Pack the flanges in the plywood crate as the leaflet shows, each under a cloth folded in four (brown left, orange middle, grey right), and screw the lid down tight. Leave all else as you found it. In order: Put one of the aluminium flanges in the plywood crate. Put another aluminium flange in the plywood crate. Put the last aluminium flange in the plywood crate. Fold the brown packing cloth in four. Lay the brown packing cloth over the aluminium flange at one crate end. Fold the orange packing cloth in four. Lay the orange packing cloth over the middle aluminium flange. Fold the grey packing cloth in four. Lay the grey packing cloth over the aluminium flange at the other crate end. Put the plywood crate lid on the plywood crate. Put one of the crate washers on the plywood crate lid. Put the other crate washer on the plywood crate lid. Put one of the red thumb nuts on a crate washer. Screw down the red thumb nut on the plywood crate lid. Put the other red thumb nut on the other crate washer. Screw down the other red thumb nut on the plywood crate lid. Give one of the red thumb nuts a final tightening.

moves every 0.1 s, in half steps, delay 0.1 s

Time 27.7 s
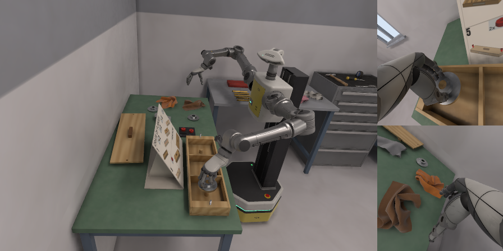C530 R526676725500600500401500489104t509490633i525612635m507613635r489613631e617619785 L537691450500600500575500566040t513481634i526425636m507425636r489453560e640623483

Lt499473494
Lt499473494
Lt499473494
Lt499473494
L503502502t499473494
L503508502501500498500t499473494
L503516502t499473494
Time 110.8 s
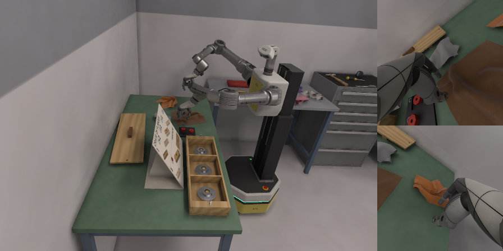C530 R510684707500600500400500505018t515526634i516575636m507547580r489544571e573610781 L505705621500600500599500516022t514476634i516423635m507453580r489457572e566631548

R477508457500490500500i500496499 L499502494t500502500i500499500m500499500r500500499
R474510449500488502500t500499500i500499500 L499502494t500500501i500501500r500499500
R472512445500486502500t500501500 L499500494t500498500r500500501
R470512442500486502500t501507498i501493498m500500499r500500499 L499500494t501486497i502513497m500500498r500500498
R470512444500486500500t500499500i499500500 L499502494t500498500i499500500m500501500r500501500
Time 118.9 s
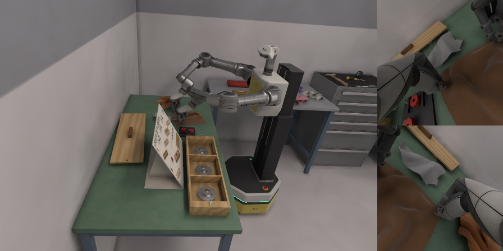C530 R488709661500600500407500464000t517542635i518556636m507549568r489547560e544628746 L502709617500600500599500516000t517457635i519448635m507451568r489453560e567633546

R510470501t504532486 L510470501t504467485
R508476501t504532486 L508478501498502500500t504467485
R506484501t504532485 L506484501t500497499i499497501m500501504r500502503
R504492500t504532485 L504490500500500500500m500501507r500503506
Rt504532485 L502496500m500501509r500502507
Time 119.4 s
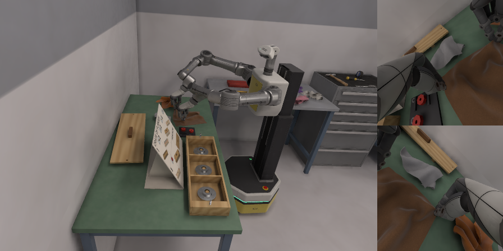C530 R489704661500600500407500464000t517542635i518556636m507549568r489547560e545625747 L504704617500600500599500516000t517457635i518444636m507452571r489455563e568630546

R502498500t504532486 Lt502490496i502508497m500500502r500500502
Rt504532486 Lt501494498i501504499
Rt504532486 Lt501494498i501504498m500500499r500500499
Rt504532485 Li500505498
Rt504532485 Lm499500500
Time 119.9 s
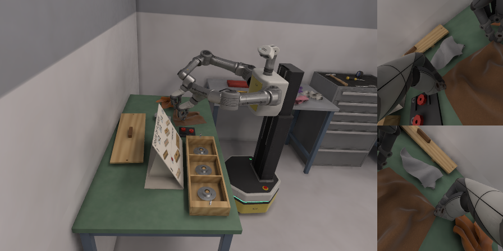C530 R489704661500600500407500464000t517542635i518556636m507549568r489547560e545625747 L504704617500600500599500516000t517456635i518444636m507453574r489456566e568630546

Rt504532485 Li501505499m500500499
Rt504532486 Lm500500499
Rt504532486
Rt504532486 Lt501495498i501504498
Rt504532485
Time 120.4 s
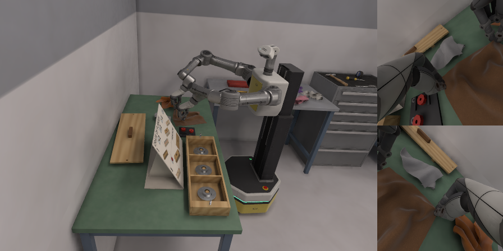C530 R489704661500600500407500464000t517542635i518556636m507549568r489547560e545625747 L504704617500600500599500516000t517457635i519444636m507453574r489456566e568630546

Rt504532485 Lt501496498i500502499
Rt504532485 Lt500497499i499498500m500500502r500500502
Rt504532486 Lm500500504r500501503
Rt504532486 Li500498500
Rt504532486 Lm500500503r500500502
Rt504532485
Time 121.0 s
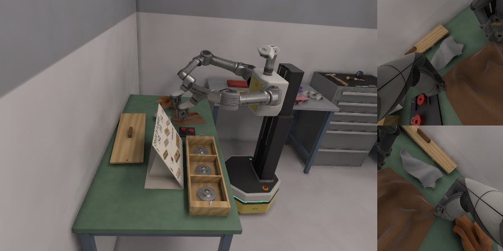C530 R489704661500600500407500464000t517542635i518556636m507549568r489547560e545625747 L504704617500600500599500516000t517459635i519446635m507453578r489456569e568630546

Rt504532485 Lr500500501
Rt504532485
Rt504532486
Rt504532486
Rt504532486
Rt504532485
Rt504532485 Li500498500
Rt504532485
Rt504532486
Rt504532486
Rt504532486
Rt504532485 Lt501497498
Rt504532485
Rt504532485
Rt504532486 Lt501494498i500500499m500500499r500500499
Rt504532486 Lt501495499i500499500
Rt504532485 L500500500t500503500i499491502m499500500r500499500
Rt504532485 L498502500t498512500i497479503m500500502r500500502
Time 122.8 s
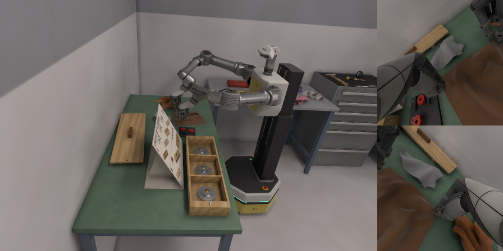C530 R489704661500600500407500464000t517542635i518556636m507549568r489547560e545625747 L504704617500600500599500516000t517459634i519447635m507453578r489456569e568630546

Rt504532485 L496502498t497515500i497477502
Rt504532486 L494504497t498512500i497480501m500500502
Rt504532486 L492504499500498500500t499505500i499490499
Rt504532485 L490506499500498498500i500499498
Rt504532485 L490506497t500499500
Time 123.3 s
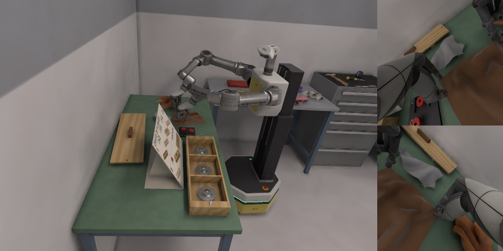C530 R489704661500600500407500464000t517542635i518556636m507549568r489547560e545625747 L502705617500600500599500517020t515474634i516423637m507453580r489456571e567631547

Rt504532485 L492506497
Rt504532486 L492506497
Rt504532486 L492506499500498500500t500499500
Rt504532485 L494508499
Rt504532485 L496508500
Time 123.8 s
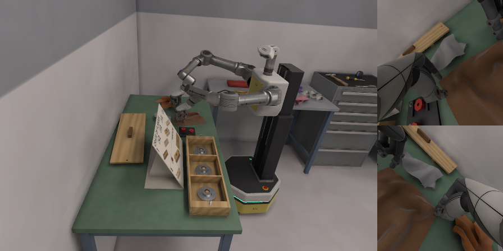C530 R489704661500600500407500464000t517542635i518556636m507549568r489547560e545625747 L499707616501600500598499517018t515472634i516425636m507453580r489456571e566633547

Rt504532485 L498508500
Rt504532486 L500506500
Rt504532486 L502504500
Rt504532485 L502502500
Rt504532485 Lt500499500
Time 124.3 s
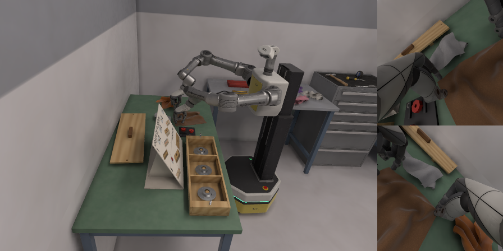C530 R489704661500600500407500464000t517542635i518556636m507549568r489547560e545625747 L498710616501600500598499517017t515472634i516425636m507453580r489456571e566634548

Rt504532485
Rt504532486
Rt504532486
Rt504532485
Rt504532485
Rt504532485
Rt504532486
Rt504532486
Rt504532485 L504500500
Rt504532485 L504504500
Rt504532485 L502508500
Rt504532486 L502508500
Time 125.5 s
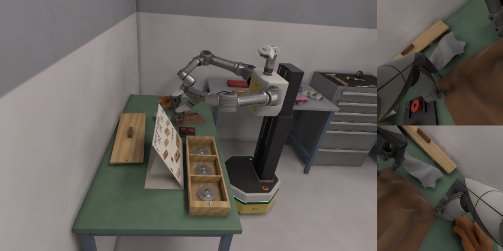C530 R489704661500600500407500464000t517542635i518556636m507549568r489547560e545625747 L498710616501600500598499517016t515471634i516425636m507453580r489456571e566635548

Rt504532486 L502508500
Rt504532485 L504506500
Rt504532485 L504504500
Rt504532485 L502504500i500501500
Rt504532486 L502504500i500502500
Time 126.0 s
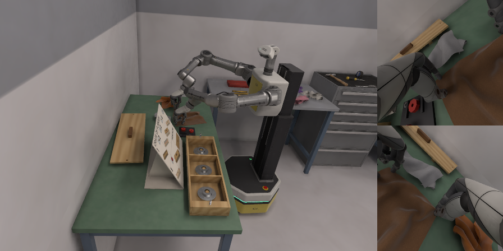C530 R489704661500600500407500464000t517542635i518556636m507549568r489547560e545625747 L498712616501600500598499518016t515471634i516425636m507453580r489456571e566635548

Rt504532486 Li500502499
Rt504532485 Li500502499
Rt504532485 Li500503499
Rt504532485 Lt500499500i500501500
Rt504532486 Lt500494499i500505499m500500499r500500499
Rt504532486 Lt501489497i501509498m500500496r500500497
Rt504532485 Lt501488497i501510498
Rt504532485 Lt501484495i502515496m500500497r500500497
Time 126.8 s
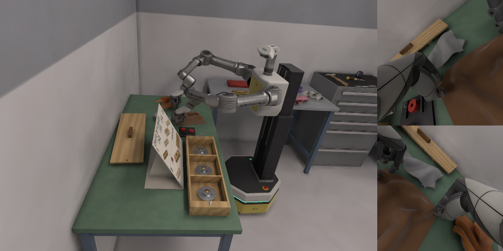C530 R489704661500600500407500464000t517542635i518556636m507549568r489547560e545625747 L498713616501600500598499517002t517462632i517435633m507453577r489456569e566636548

Rt504532485 L502502500t501480493i503518493m500500497r500500497
Rt504532486 L502504500t501483493i503517493m500500497r500500497
Rt504532486 Lt501483494m500500497r500500497
Rt504532485 Lt501483493i503516493m500500497r500499497
Rt504532485 L502504500t501483493i503517493m500500497r500499497
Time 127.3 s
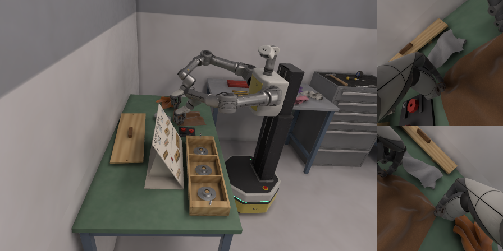C530 R489704661500600500407500464000t517542635i518556636m507549568r489547560e545625747 L498713616501600500598499517000t518456631i518440632m507453573r489456564e565636548

Rt504532485 L502506500t501483493i503518492m500500497r500499497
Rt504532486 Lt501483493m500500497r500499498
Rt504532486 Lt501482493i501518492m500499497
Rt504532485 Lt501482493r500498499
Rt504532485 Lt501482493i500518492
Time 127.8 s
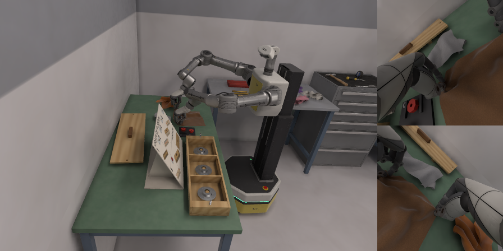C530 R489704661500600500407500464000t517542635i518556636m507549568r489547560e545626747 L498713616501600500598499517000t518456631i518442632m507452568r489454561e565636548

Rt504532485 L504506498t501481492
Rt504532486 Lt501481492i503518492
Rt504532486 Lt501480492
Rt504532485 Lt502481492
Rt504532485 Lt501480492i494516493
Rt504532485 Lt502481492i492513494
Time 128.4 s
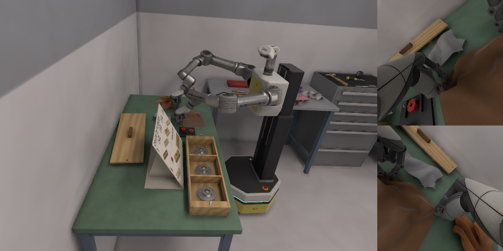C530 R489704661500600500407500464000t517542635i518556636m507549568r489547560e545626747 L498713616501600500598499517000t518455631i529445632m507452568r489453560e566636548

Rt504532486 Lt502481492i493515493
Rt504532486 L502508498t502480491i497519491
Rt504532485 Lt502480491
Rt504532485 Lt502480491
Rt504532485 Lt502478491i503520491
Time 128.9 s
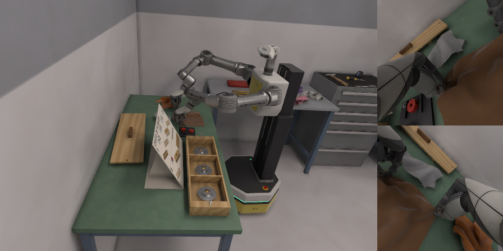C530 R489704661500600500407500464000t517542635i518556636m507549568r489547560e545626747 L498713616501600500598499517000t518456632i518443633m507452568r489453560e565636548

Rt504532486 Lt502478491
Rt504532486 Lt502478491
Rt504532486 Lt502477490i504520490
Rt504532485 Lt502477490
Rt504532485 Lt502477490i504521490
Rt504532485 Lt502477490
Rt504532486 Lt502477490
Rt504532486 Lt502477490
Rt504532486 Lt502477490
Rt504532485 Lt502477490
Rt504532485 Lt502477490
Rt504532485 Lt502477490
Rt504532486 Lt502477490
Rt504532486 Lt502477490
Rt504532486 Lt502477490
Rt504532485 Lt502477490
Rt504532485 Lt502477490
Rt504532485 Lt502477490
Rt504532486 Lt502477490
Rt504532486 Lt502477490
Rt504532486 Lt502477490
Rt504532485 Lt502477490
R502498500t504532485 Lt502477490
Rt504532485 L502506498t502477490
R504496502500502500500t504532486 L502502498t502477490
R506496503t504532486 L502496498t502477490
R508494503500504500500t504532486 L502490498500502500500t502477489
R509492505500504500500t504532485 L502482498t502477489i504522489
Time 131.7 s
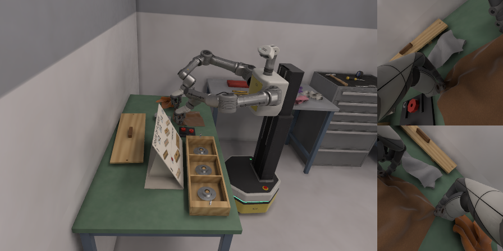C530 R490703661500600500406500465000t517542635i518556636m507549568r489547560e545625747 L498712616501600500598499517000t518455633i518442634m507452568r489453560e566635548

R511492505500504500500t504532485 L504474498500502502500t502477489
R511492507500504500500t504532485 L506474501500504502500t502477489
R509492505500506500500t504532486 L506476501500504500500t502477489
R509494505t504532486 L504476500500504500500t502477489
R509494505502504500500t504532485 L504478500500504500500t502477489
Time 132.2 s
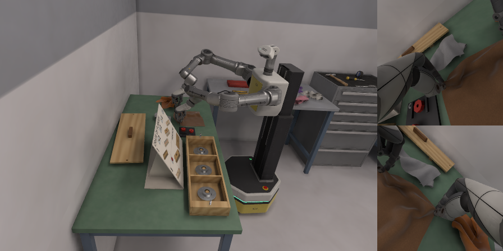C530 R492702663500600500405500470000t517542635i518556636m507549568r489547560e546623748 L499706616500600500599500514000t518455633i518442634m507452568r489453560e567632546

R508494505502504500500t504532485 L506480501500504500500t502477489
R508494503500504500500t504532485 L506482501500504500500t502477489
R508496503t504532486 L504486500t502477489
Rt504532486 L502490500t502477489
Rt504532485 Lt502477489
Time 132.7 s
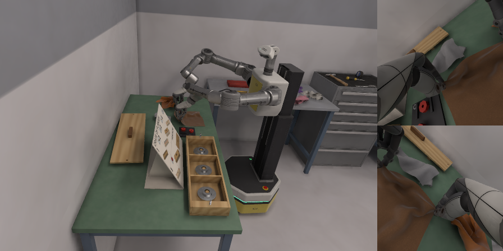C530 R493701664500600500404500472000t517542635i518556636m507549568r489547560e547622749 L500702616500600500599500511000t518456633i518442634m507452568r489453560e568630545

Rt504532485 L502498500t502477489
Rt504532485 Lt502477489
Rt504532486 Lt502477489
R504498500t504532486 L504498500t502477489
R508496503t504532485 L508496501500502500500t502477489
R510492503500502500500t504532485 L510492501t502477489
R514490504t504532485 L516490502t502476489
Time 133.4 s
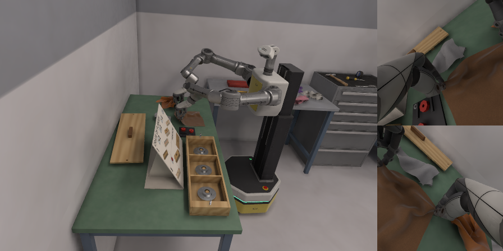C530 R494700664500600500404500472000t517542635i518556636m507549568r489547560e547622749 L500702616500600500599499511000t518456633i518442634m507452568r489453560e568629545

R520490502t504532486 L520488502500502500500t502476489
R526488503500502500500t504532486 L524486503t502476489
R528484503t504532485 L528484503500504500500t502476489
R528484505t504532485 L528484503t502476489
R528486505500502500500t504532485 L528484503t502476489
